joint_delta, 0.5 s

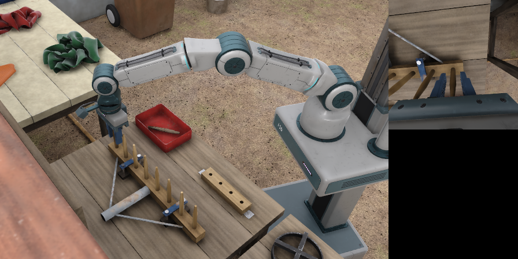R joints 6 61 -7 47 7 73 -35, 744 -101 89, -1 0 -100, 40 -92 -1, 30. Torso joints 480. Camera 785 788 963, -23 -68 -69, -96 29 4

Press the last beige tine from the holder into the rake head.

R511398499542491560486530
